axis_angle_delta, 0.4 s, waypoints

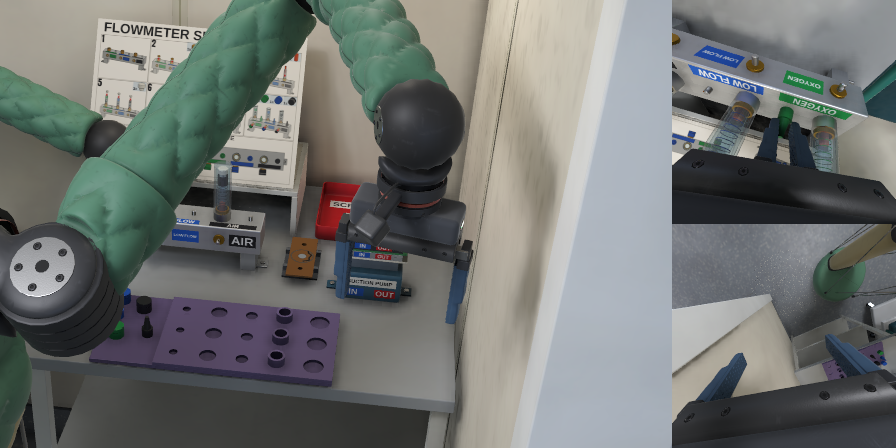R 82 -649 564, 0 0 -100, 0 100 0, 110. L 796 0 131, 56 4 -82, -20 97 -10, 15. Base. Camera -871 -811 1272, 82 20 -54, 28 -96 7

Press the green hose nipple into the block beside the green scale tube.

right position: -0.2 0.0 0.0
left position: 0.0 0.0 0.0; rotation: -0.58 0.79 0.19 0.2; gripper: 3.0
base: 0.0 0.0 0.0
